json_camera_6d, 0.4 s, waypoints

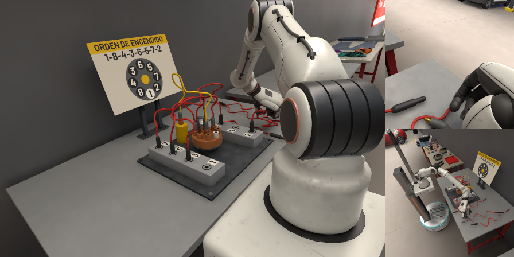R 392 -70 1172, 17 64 75, 96 5 -26, 15, tips 24 41 155, 24 93 156, 9 62 105, -14 57 94, -30 55 84. Base. Camera 1328, -7 -90 -43
{"arm": {"position": [0.392, -0.070, 1.172], "rotation": [0.206, -0.768, 0.607, 0.964, 0.053, -0.260], "gripper": 0.015, "thumb": [0.024, 0.041, 0.155], "index": [0.024, 0.093, 0.156], "middle": [0.009, 0.062, 0.105], "ring": [-0.014, 0.057, 0.094], "little": [-0.030, 0.055, 0.084]}, "base": [0.000, 0.000, 0.000]}

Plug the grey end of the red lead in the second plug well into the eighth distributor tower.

{"arm": {"position": [0.394, -0.058, 1.181], "rotation": [0.201, -0.769, 0.606, 0.965, 0.048, -0.260], "gripper": 0.016, "thumb": [0.024, 0.041, 0.155], "index": [0.024, 0.093, 0.156], "middle": [0.009, 0.062, 0.105], "ring": [-0.014, 0.057, 0.094], "little": [-0.030, 0.055, 0.084]}, "base": [0.000, 0.000, 0.000]}
